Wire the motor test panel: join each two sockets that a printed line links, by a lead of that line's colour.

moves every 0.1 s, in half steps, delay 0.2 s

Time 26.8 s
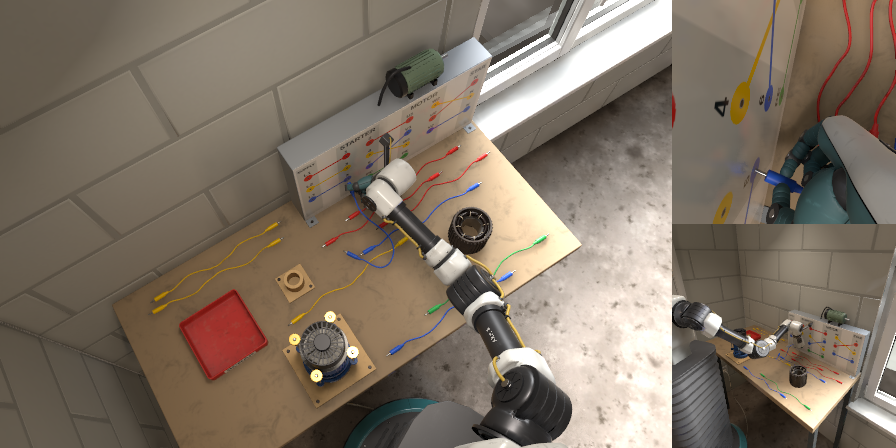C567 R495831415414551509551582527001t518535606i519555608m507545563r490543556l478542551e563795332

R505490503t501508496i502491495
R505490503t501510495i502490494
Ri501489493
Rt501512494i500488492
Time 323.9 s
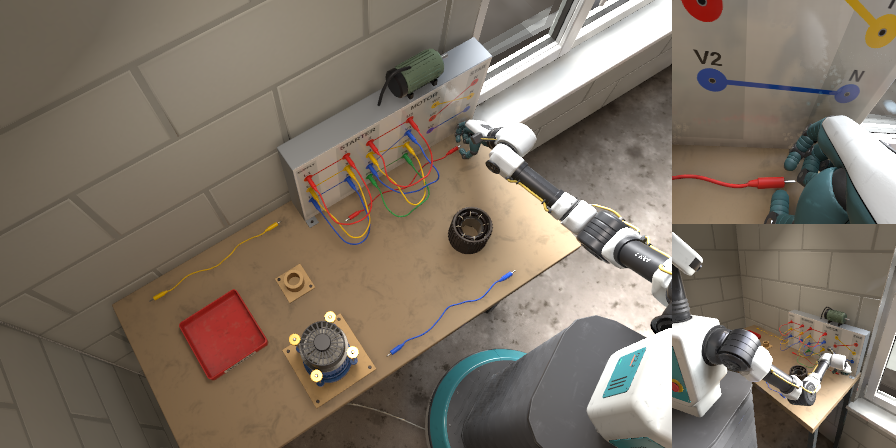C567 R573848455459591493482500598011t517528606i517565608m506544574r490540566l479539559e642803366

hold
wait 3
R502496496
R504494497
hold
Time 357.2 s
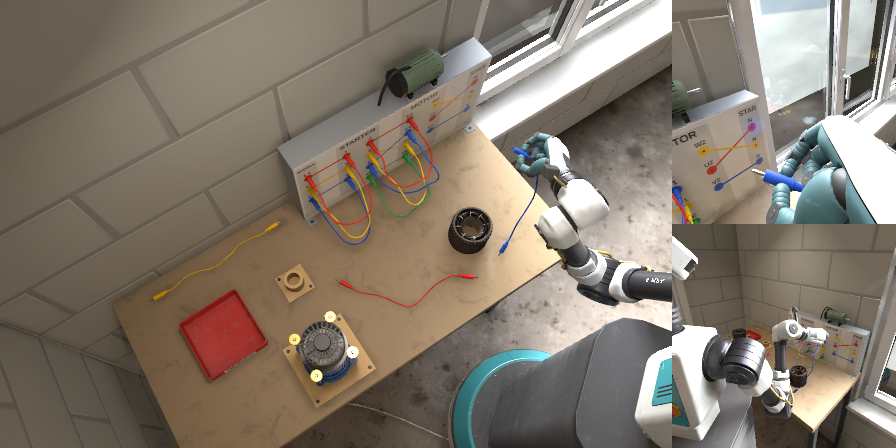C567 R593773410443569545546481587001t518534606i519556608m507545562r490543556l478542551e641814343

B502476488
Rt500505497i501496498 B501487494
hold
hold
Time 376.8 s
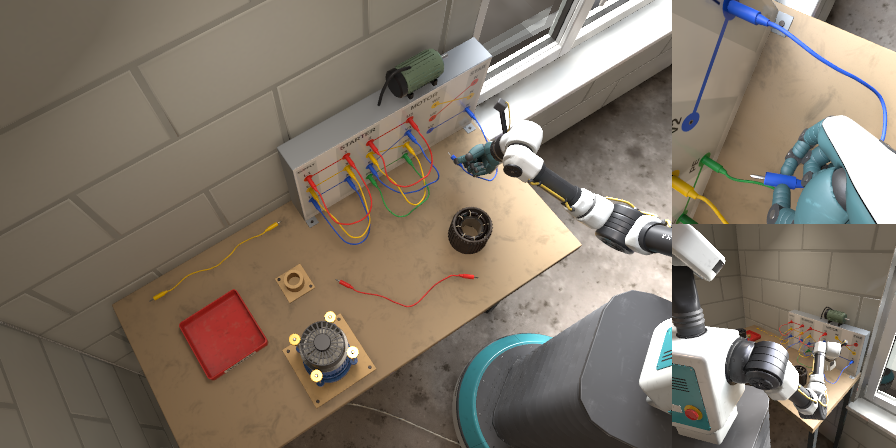C567 R564828433411544492539584538001t518534606i519556608m506545563r490543556l478542551e656808373

R469502545488524501500
R475506541
R481506538497504501500i501493497
R487504525t501508496i501492496
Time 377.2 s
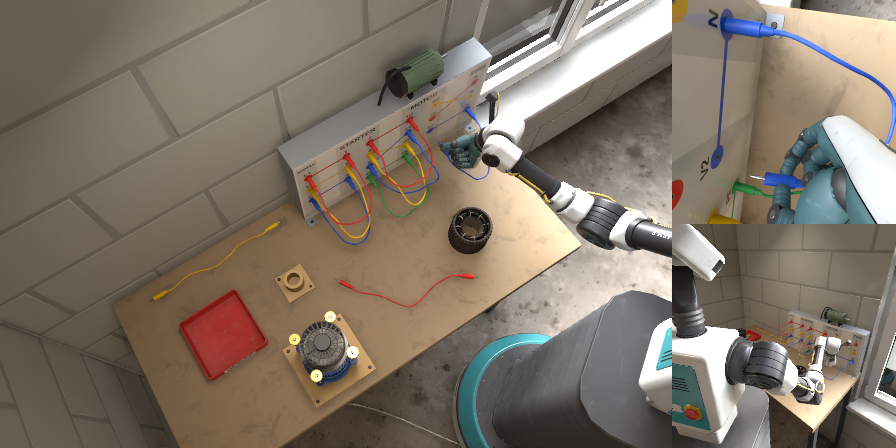C567 R557829443410544507544588519001t518534606i519556608m506545563r490543556l478542551e643803374

R492500516t501507497i501494497
R497498505t500505497i500495497
hold
hold
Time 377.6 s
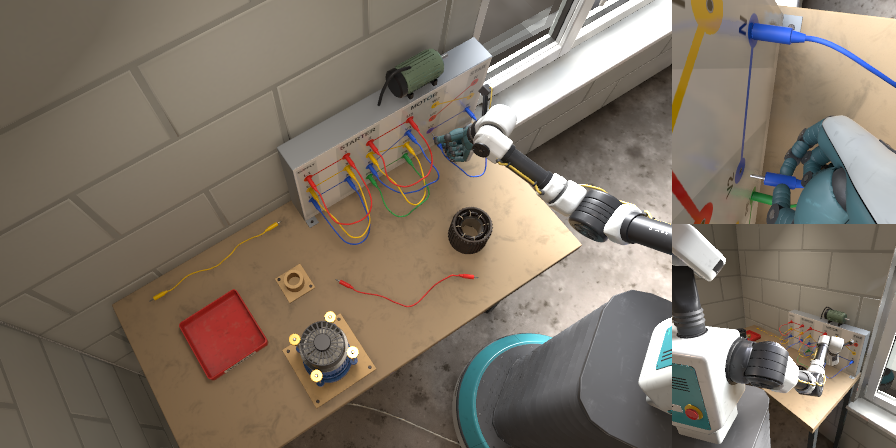C567 R554831448410543508544588518001t518534607i519556608m506545563r490543556l478542551e638797377

hold
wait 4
R502492496495506497500
R500492496491510496500
R496490498490512493500
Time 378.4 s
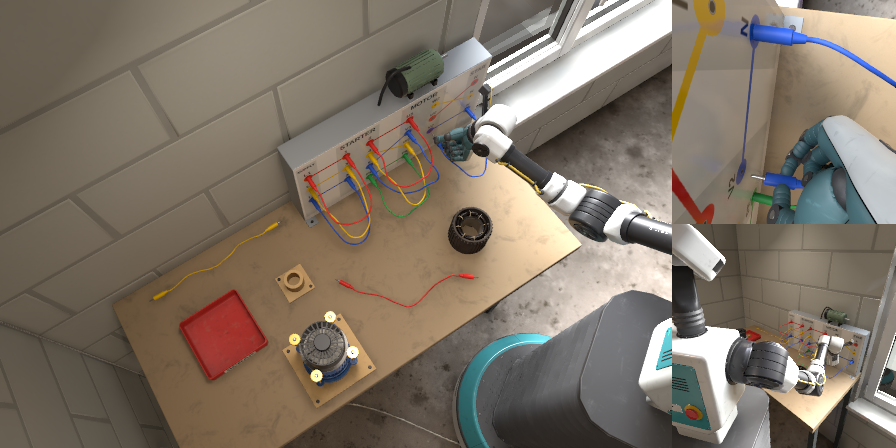C567 R554831448410544508544588518002t518534606i519556607m506545563r490543556l478542551e638797377

R496492500492510494500
R496494504495506497500
R495496506
R496496507
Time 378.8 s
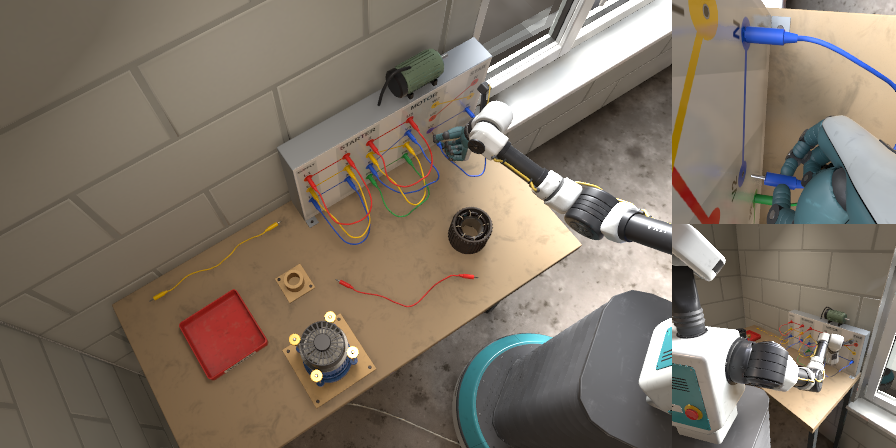C567 R554830448413548511549587509002t518534606i519556607m506545563r490543556l478542551e634794378

R496494507
R500494504
R501492503
R504492502
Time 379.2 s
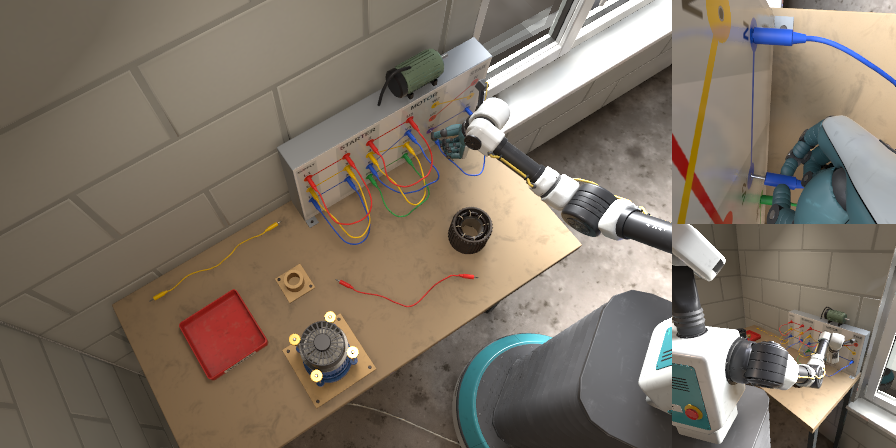C567 R553830450413548511549587508002t518534606i519556607m506545563r490543556l478542551e632792379

R505490503
Rt501507497i501494497
R502494501t501508496i501493496
Rt502510495i502492496
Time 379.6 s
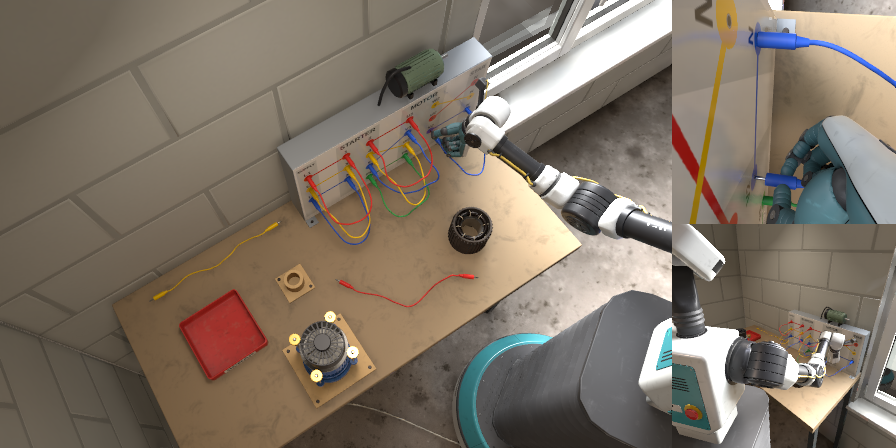C567 R553829451413548512549587508001t517534606i519556607m506545563r490543556l478542551e632791379

Rt502511494i502491495
Rt502512494i502490495
R500496500t503519488i503483489m500500501r500499501l501499501
R498496504504498502500t505527481i505476482
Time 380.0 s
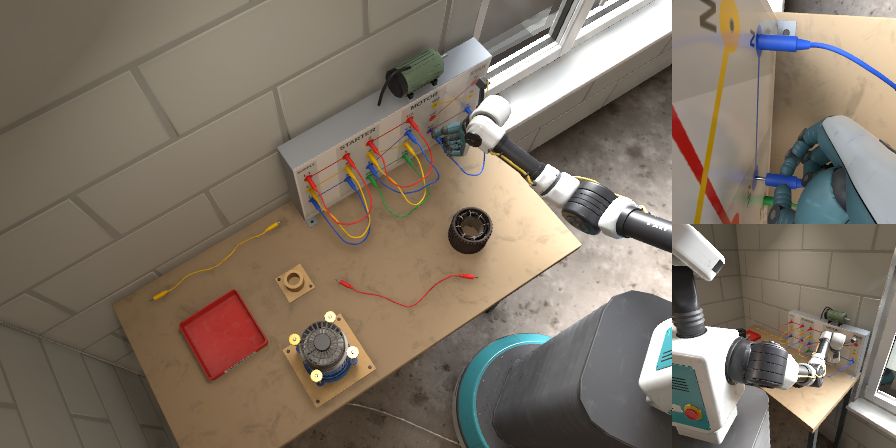C567 R553829451413548511549587508001t517534606i519556607m506545563r490543556l478542551e632791379

R496496507505498503500t505528479i505476481
R495496511m500500499r500501500
R493492514t506528479r500501499
R492492516i506475481l500501499
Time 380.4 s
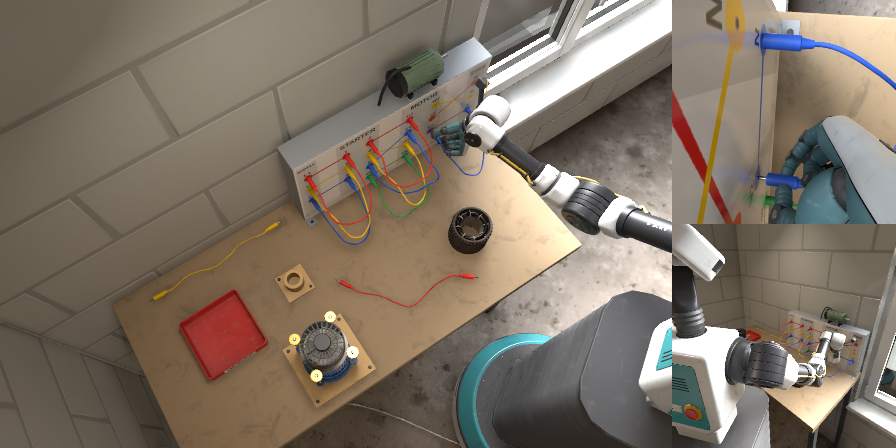C567 R552829452413547511548587510000t516535606i519555607m506545564r490542557l478541551e632791379

R491490518
R491490518
R492490516
hold
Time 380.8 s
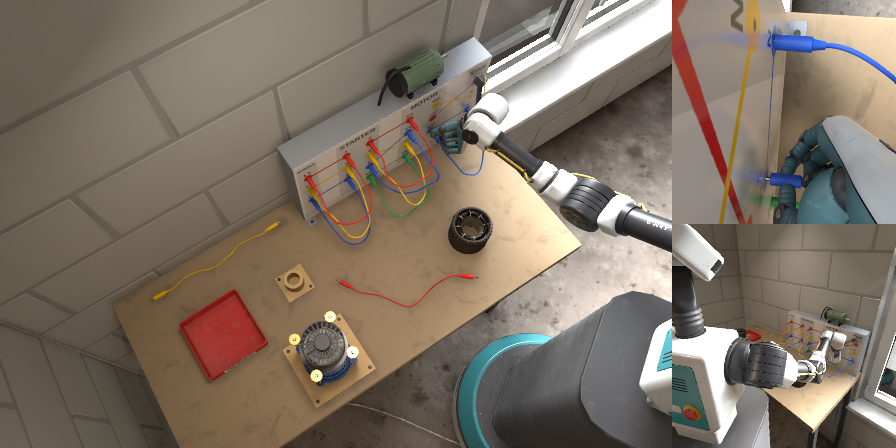C567 R551829454413547511548587510000t513537605i519556607m506545563r490543556l478542551e629788380

R496492507
R501494498
R502494496
R502494496
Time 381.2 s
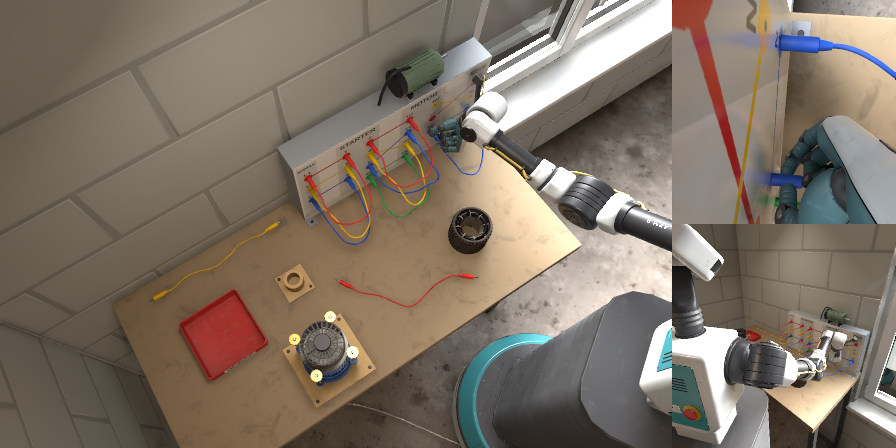C567 R551829455413547512548587510000t513537605i519556607m506545563r490543556l478542551e629786381

hold
hold
Rt508527481i506474480
R504494497t507520488i504481487m500500502r500499502l500499501
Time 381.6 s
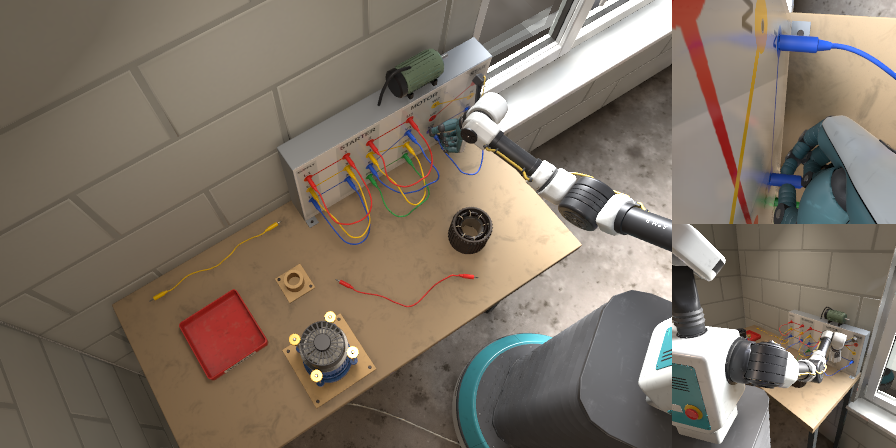C567 R551829455413547512548587510000t513537605i519556607m506545563r490543556l478542551e629788380

R504496496t505506497i501496496m500499506r500499504l501498505
Rt504493501i499508500m500497509r500497507l501499506
R503496495t504491501i499510500m500499509r500498508l501498507
Rt503491501i498510500m500499504r500499507
Rt501496500i499504500m500501503
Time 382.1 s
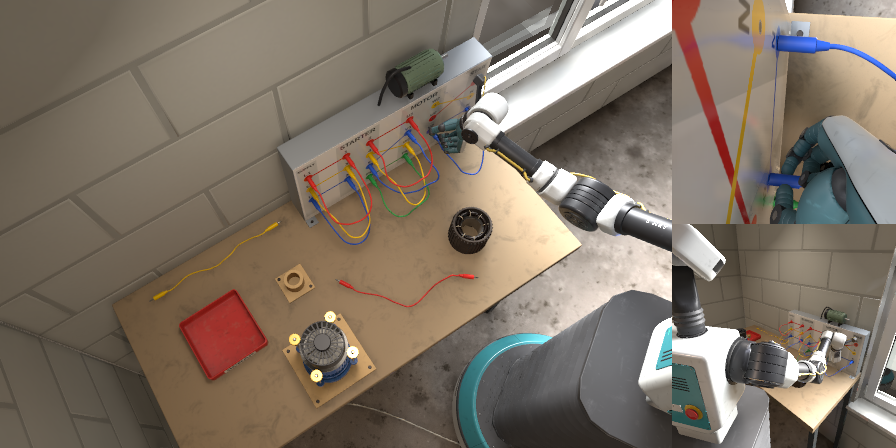C567 R551829454412547512548587510003t516533606i518560607m506542570r490541561l479540556e630788380

Rm500501503r499500503l500500501
Rt499501500i500499500m500502503
Ri500499500
R503496495t500501500
R509494491
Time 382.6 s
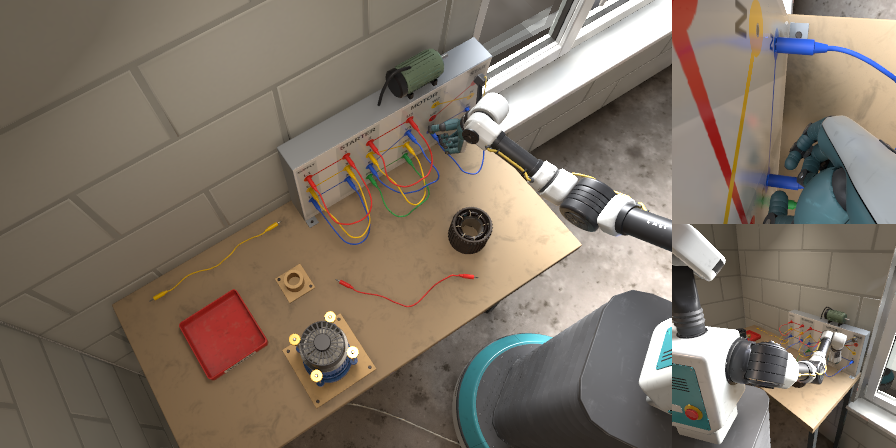C567 R552829454412547512548587510012t517528606i517566608m506543574r490540568l479539560e630789380

R521490486r501501499
R535482480
R546476471m500499499r500500499
R553470462
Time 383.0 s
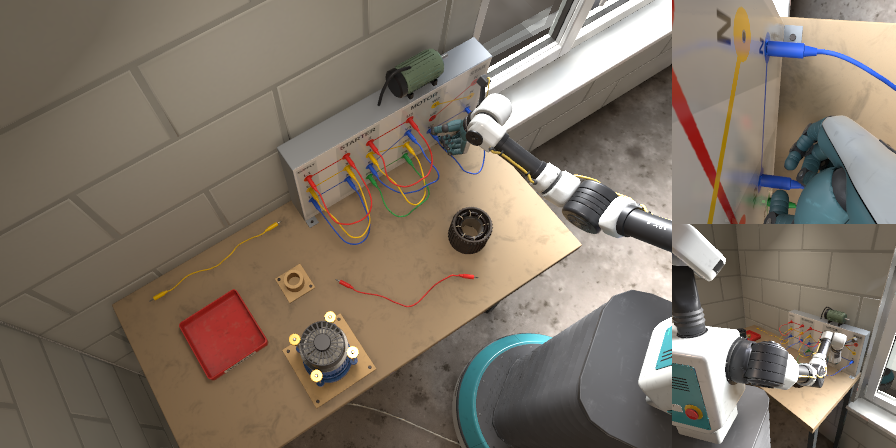C567 R554828453413547512548587510012t518529606i517566608m506544576r490540567l479539560e633791380

R554460451503496499500r500500499
R552448441504492497500
R545432442508486497500
R535414448515478501500
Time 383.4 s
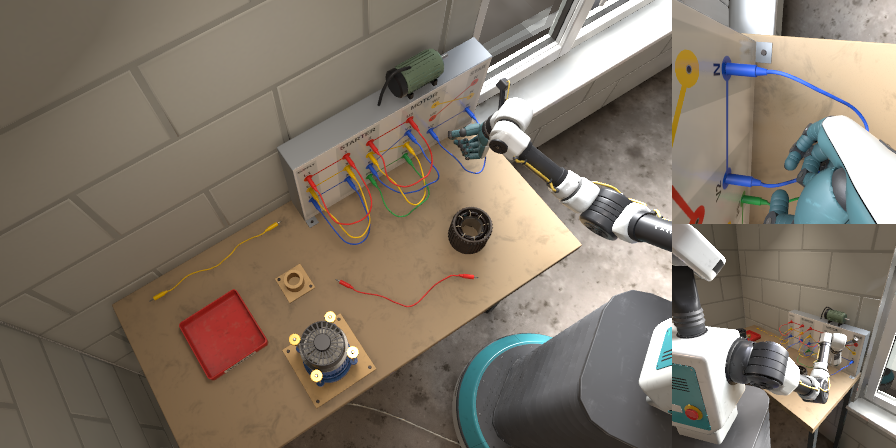C567 R565822445413547511548587512011t518529606i517566607m506543575r490540566l479539560e645800379

R527396460521468504500
R522382473526458506500
R518376482529452508500
R516370486531450509500
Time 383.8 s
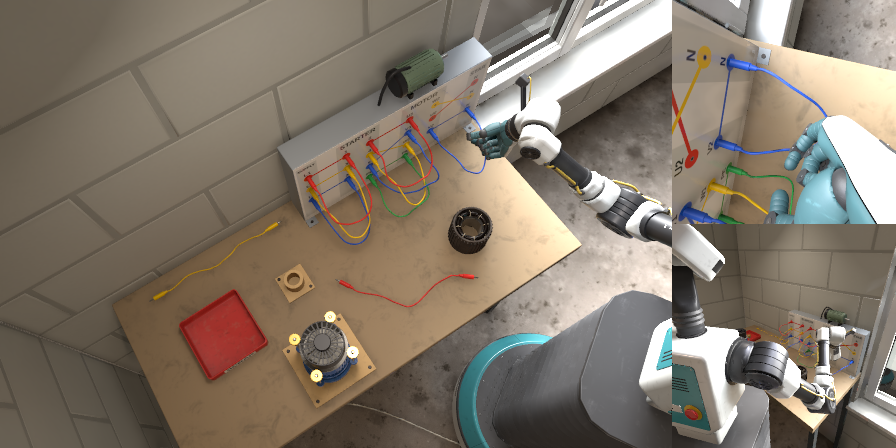C567 R572805435411546502544585529011t518529606i517566607m506543575r490541566l479539560e656802381

R514368485531450509500
R514368485531450509500
R514370485531450509500
R513370487531450509500
